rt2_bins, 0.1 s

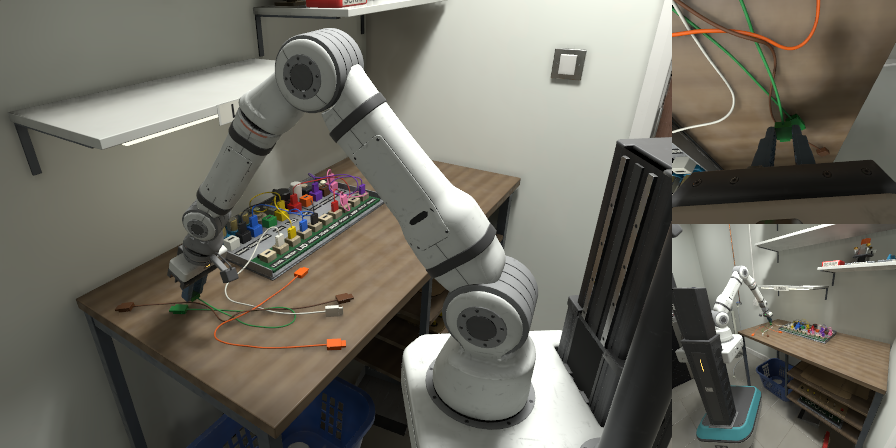R 589 -292 52, 34 -24 -91, 58 82 0, 21. Base. Camera 268 553 651, 1 -88 -47, -100 1 -4

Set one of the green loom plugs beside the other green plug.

0 126 122 128 126 128 115 255 128 128 128
